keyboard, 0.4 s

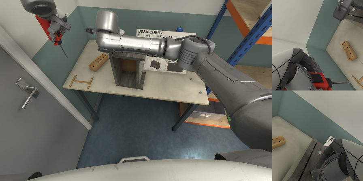R -102 456 583, 0 100 0, 22 0 98, 1, tips 18 38 123, 19 64 124, 7 47 80, -11 43 71. L -347 322 508, -53 85 4, -13 -3 -99, 36, tips 14 -24 134, 26 -76 136, 7 -75 135, -10 -74 131. Base. Head -5 56. Camera 1573, 0 83 56, 100 0 0

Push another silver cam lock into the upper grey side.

R> f2 s1 x1 thumb 1 5 0 index 1 -5 0 L> x15
